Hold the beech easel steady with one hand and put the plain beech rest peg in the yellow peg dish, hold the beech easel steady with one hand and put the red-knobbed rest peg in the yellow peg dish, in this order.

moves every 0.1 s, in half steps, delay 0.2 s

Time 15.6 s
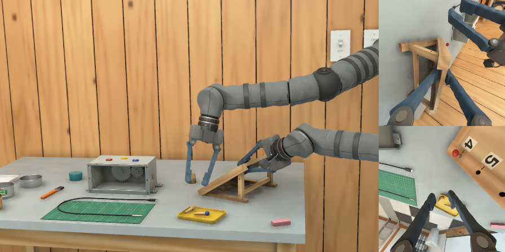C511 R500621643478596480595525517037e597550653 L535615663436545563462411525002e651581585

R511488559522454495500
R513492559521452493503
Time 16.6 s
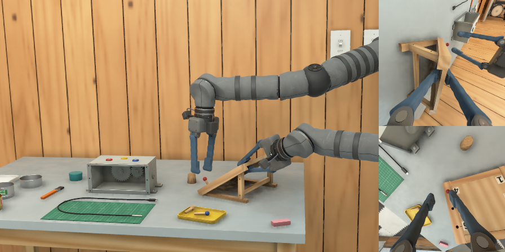C511 R504618666494600498565506575040e592548662 L535615663436545563462411525002e651581585

R503502514
hold
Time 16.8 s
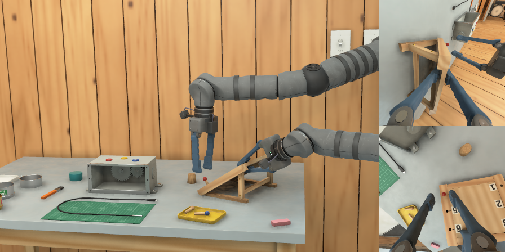C511 R505618669496600500559502581040e591548663 L535615663436545563462411525002e651581585

hold
hold
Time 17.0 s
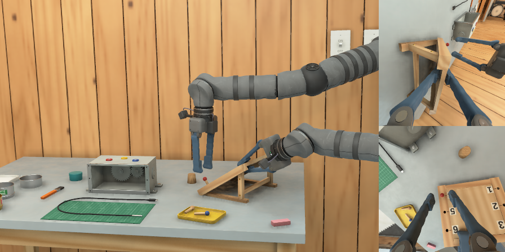C511 R505618670496600501557501582040e590548664 L535615663436545563462411525002e651581585

hold
R500510500500498500497
R502520498500498500492
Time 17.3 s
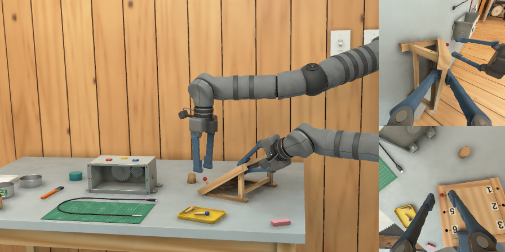C511 R505618670497600501556501583040e590548664 L535615663436545563462411525002e651581585

R505536495
R507548494500500500497
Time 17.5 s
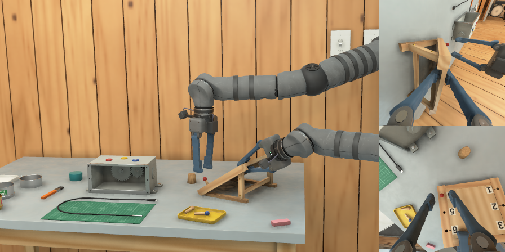C511 R505619670497600501556501583039e590548664 L535615663436545563462411525002e651581585

R507548494
R505540495
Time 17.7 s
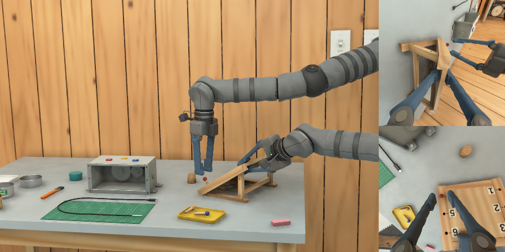C511 R506622669497600501556501583030e591549665 L535615663436545563462411525002e651581585

R502526498
R500516498
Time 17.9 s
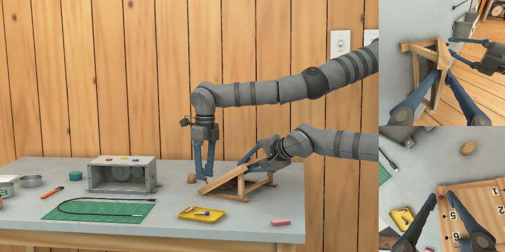C511 R506625669497600501556501583030e591551665 L535615663436545563462411525002e651581585

hold
hold
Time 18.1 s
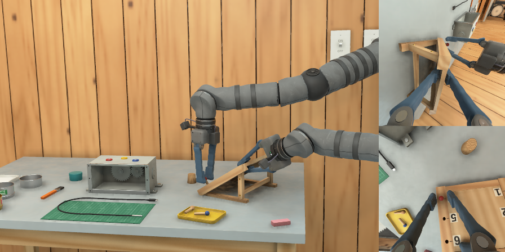C511 R507627669497600501556501583030e591552665 L535615663436545563462411525002e651581585

hold
R500500500500500500470
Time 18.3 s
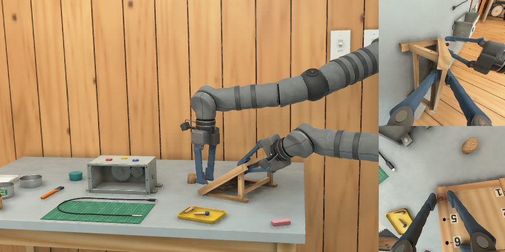C511 R506628669497600501556501583030e591552666 L535615663436545563462411525002e651581585

R500502500
hold
hold
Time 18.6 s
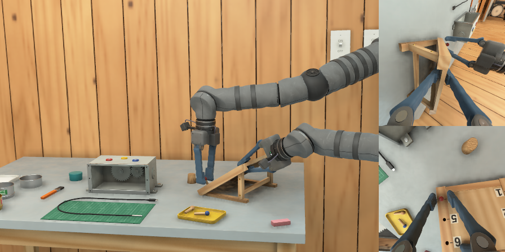C511 R506628669496600501556501583030e591552665 L535615663436545563462411525002e651581585

hold
hold
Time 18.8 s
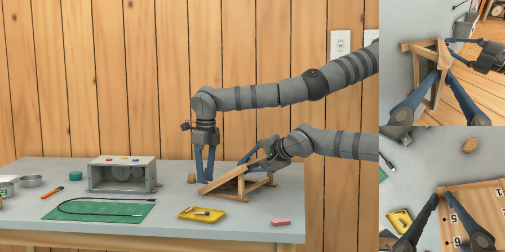C511 R506628669496600501556501583012e591552665 L536615663436545563462411525002e651581585

hold
hold
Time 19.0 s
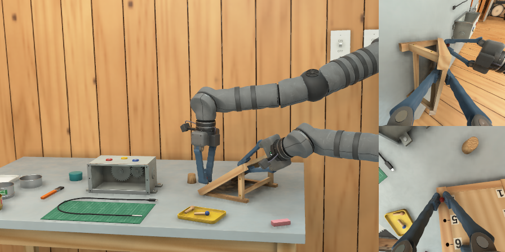C511 R507629669497600501556501583007e591552666 L536616663437545563462411525002e651581585

R498494500 L502520498
R496492501
R495488503
R493482504
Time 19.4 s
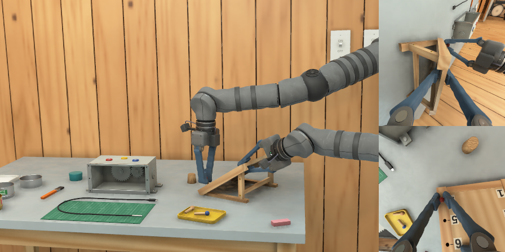C511 R507629669497600501556501583007e591552666 L536616663437545563462411525002e652581585

R489476506
R488472509
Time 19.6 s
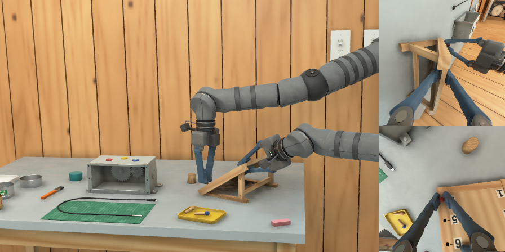C511 R506628669497600501556501583007e591552666 L536616663437545563462411525002e652581585

R484468512
R482468512
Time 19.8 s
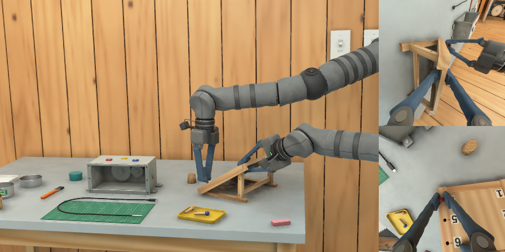C511 R506627669497600501556501583007e591551666 L535615663436545563462411525002e651581585

R484472510
hold
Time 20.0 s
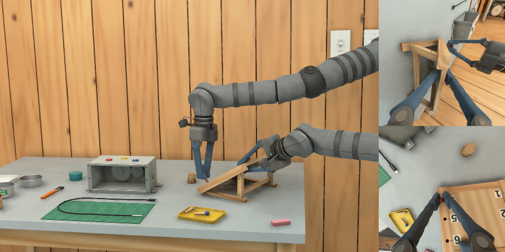C511 R505625670497600501556501583007e590550667 L535616663436545563462411525002e651581585

hold
hold
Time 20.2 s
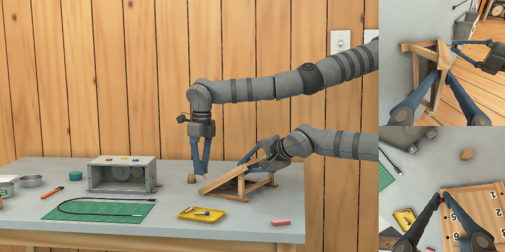C511 R503622671496600501556501583007e589548669 L535616663437545563462411525002e651581585

hold
R501496494498504500500
R503490483496510501500
R507478464492520500500
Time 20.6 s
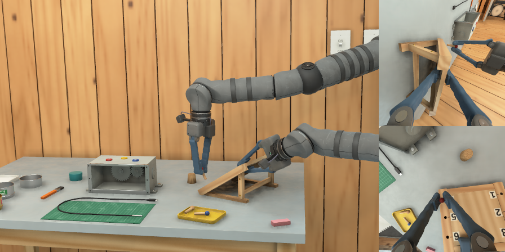C511 R503622671496600501556501583007e588547670 L535616663436545563462411525002e651581585

R509470449489530498500
R512464434485538497500
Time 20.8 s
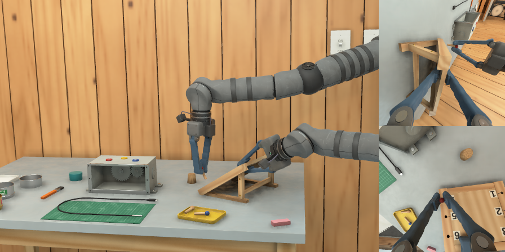C511 R503621670496600500558502582007e589547669 L535616663436545563462411525002e651581585

R513464428483542497500
R514470423483544497500
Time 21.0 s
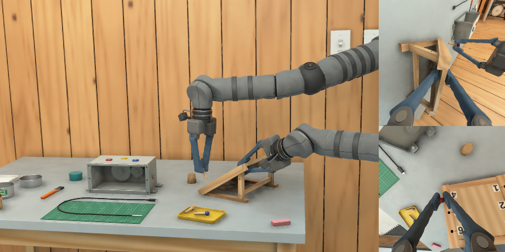C511 R504619667496600498563504578007e589547666 L535616663436545563462411525002e651581585

R514478423483546496500
R516488421482546494500
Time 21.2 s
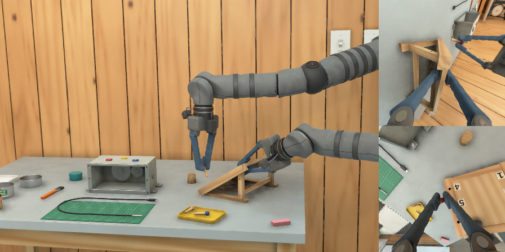C511 R505616661496600494571507570007e591546663 L535616663436545563462411525002e651581585

R516494421482546494500
R516504421480544492500
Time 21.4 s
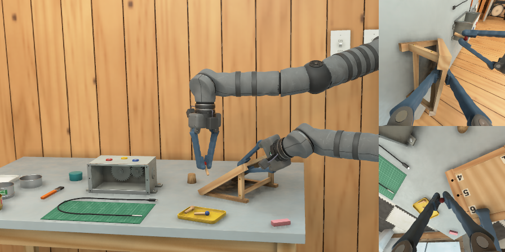C511 R506614655496599490580509560007e592545659 L535616663436545563462411525002e651581585

R514512421480544492500
R514522423482544492500
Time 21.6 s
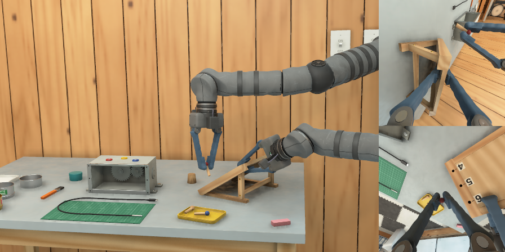C511 R508613649496599486587510549007e593545656 L535616663436545563462411525002e651581585

R514528421482544492500
R514536421481544490500
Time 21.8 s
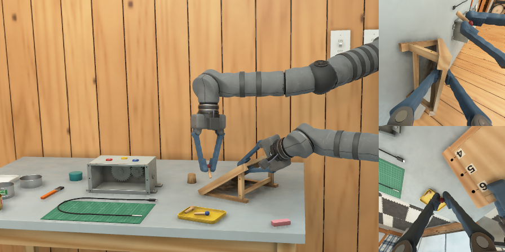C511 R509614641497598480593510535007e595546654 L535616663436545563462411525002e651581585

R514544423481544488500
R514552423481544488500
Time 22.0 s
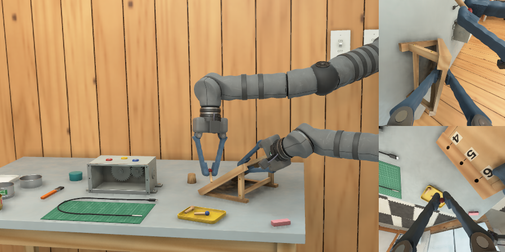C511 R511616635496597476597509522007e596547652 L535616663436545563462411525002e651581585

R515560425481542488500
R511562438485536489500
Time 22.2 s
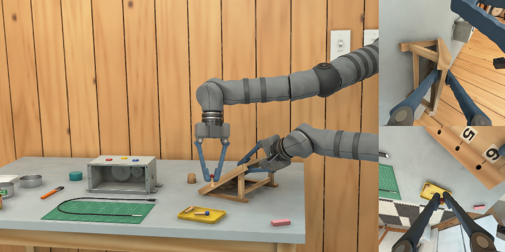C511 R512619630497596472599507513007e597547652 L535616663436545563462411525002e651581585

R508562453488526492500
R504552471493516495500
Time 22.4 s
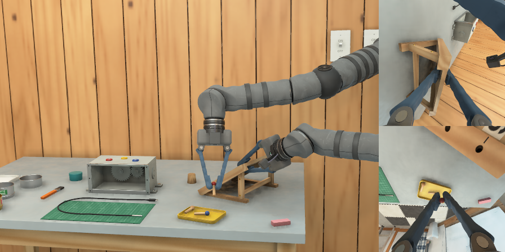C511 R513623624496595468600504501007e597549651 L535616663436545563462411525002e651581585

R503542483
R500530492
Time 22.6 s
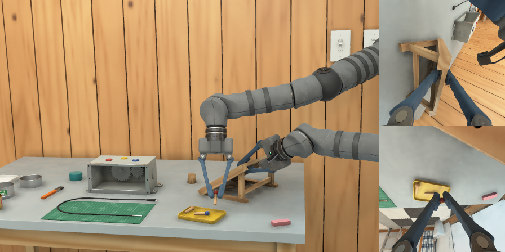C511 R514628620497594465600501493007e597551653 L535616663436545563462411525002e651581585

R500520498498502500500
hold
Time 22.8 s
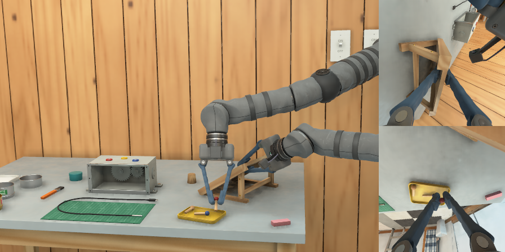C511 R514632618496593464599500490007e597552654 L535616663436545563462411525002e651581585

hold
hold
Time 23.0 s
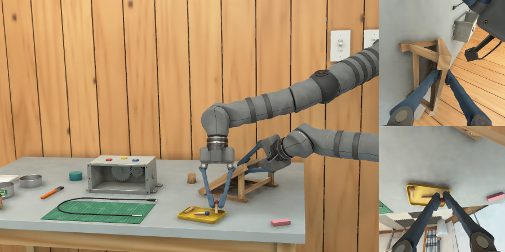C511 R514633618496593464599500489007e597553655 L535616663436545563462411525002e651581585

hold
R498500500500500500513
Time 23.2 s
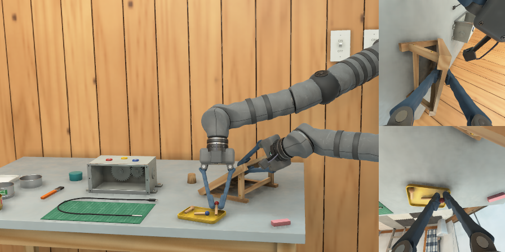C511 R514634618496593463599500489007e597553655 L535616663436545563462411525002e651581585

hold
hold
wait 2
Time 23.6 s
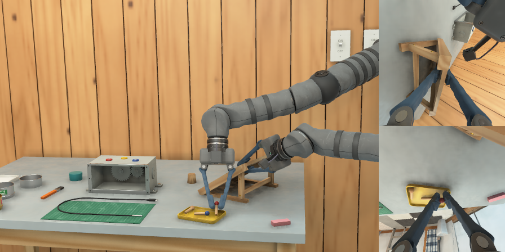C511 R514634618496593463599500489010e597553655 L535616663436545563462411525002e651581585

hold
R500498500
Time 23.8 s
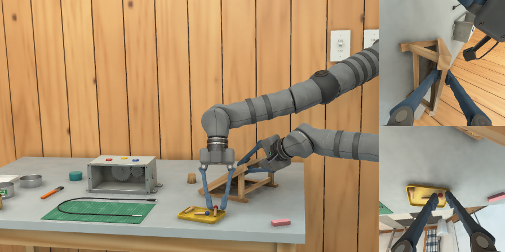C511 R514634618496593463599500489020e597553655 L535616663436545563462411525002e651581585

R500492500
R500478500500500500503
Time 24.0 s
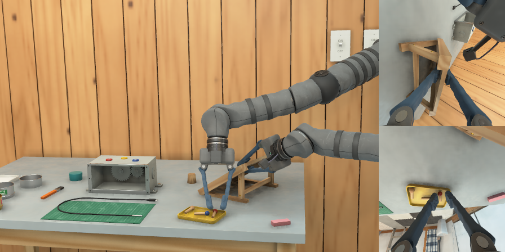C511 R514634618496593463599500489020e597553655 L535616663436545563462411525002e651581585

R498462502
R498448502502500500513
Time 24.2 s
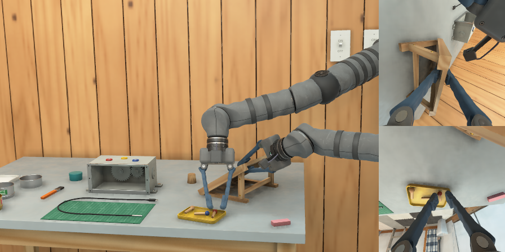C511 R514633618496593463599500489020e597553655 L535616663436545563462411525002e651581585

R501436504
R501430506500500500525 L502514498498500498540
